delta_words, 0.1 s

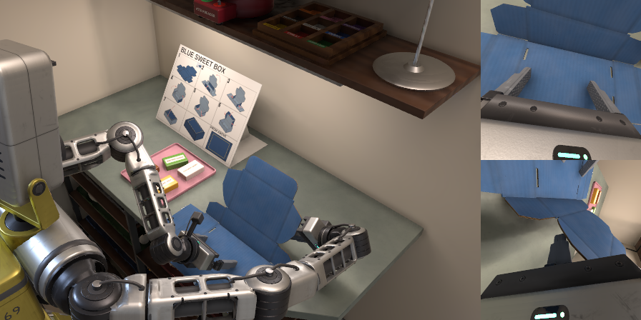R 138 903 796, -60 54 59, -60 -79 12, 0. L -61 965 791, 53 67 52, 70 0 -72, 110. Base. Camera 983, 0 63 78, 100 0 0

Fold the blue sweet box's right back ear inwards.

R right 8 down 45 near 18 tipnear 3 cw 1 tipright 4 open 1 L left 1 down 8 tipnear 1 tipleft 1 B500500500
